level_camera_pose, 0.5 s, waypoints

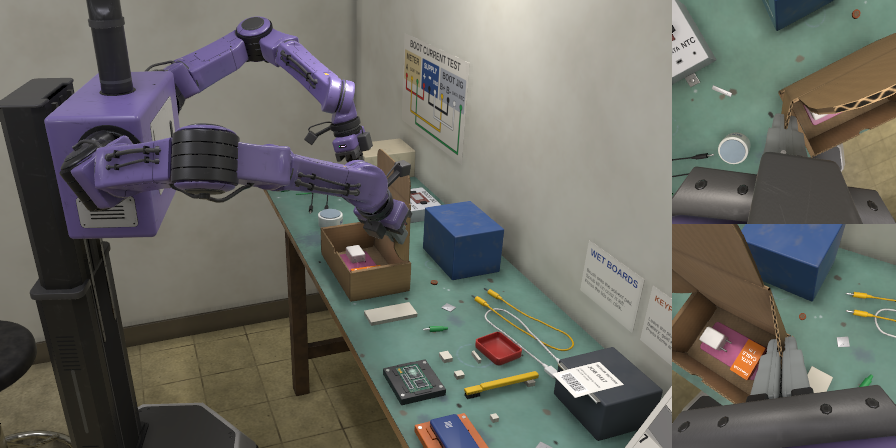R 119 628 1204, 38 76 52, 81 0 -58, 6. L 53 612 1438, 26 96 -8, -34 1 -94, 2. Base. Camera 779, -1 45 89, 100 1 0
R530657551538576552581500442006 L513653610526596492466501406002 B500500500

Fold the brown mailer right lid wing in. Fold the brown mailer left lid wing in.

R527657554553576537558500418004 L513653606527596500499500400004
